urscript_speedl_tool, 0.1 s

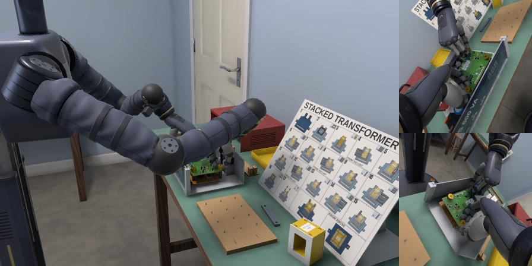R 58 507 1014, 0 100 0, -73 0 68, 16, tips 12 30 123, 24 62 125, 6 60 123, -10 41 57, -22 41 51. L -62 506 1102, 0 100 0, -98 0 22, 13, tips 15 -31 123, 23 -60 124, 5 -59 123, -10 -41 57, -22 -41 51. Base. Camera 1397, -1 37 93, 100 2 0

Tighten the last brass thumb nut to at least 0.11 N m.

speedl(in_tool([0.000, 0.001, 0.005, 0.00, 0.00, -0.05]), a=5) # right
rq_move(212) # right
set_thumb([0.015, -0.014, 0.006]) # right
set_index([0.000, -0.011, 0.005]) # right
set_middle([0.000, -0.006, 0.010]) # right
set_ring([0.000, 0.000, 0.050]) # right
set_little([0.004, -0.005, 0.040]) # right
speedl(in_tool([0.003, 0.002, 0.003, 0.00, 0.01, -0.03]), a=5) # left
rq_move(222) # left
set_thumb([0.001, -0.035, -0.010]) # left
set_index([-0.007, 0.033, -0.001]) # left
set_middle([0.000, 0.000, 0.000]) # left
set_ring([0.001, 0.006, 0.036]) # left
set_little([0.003, 0.010, 0.031]) # left
set_base([0.000, 0.000, 0.00])
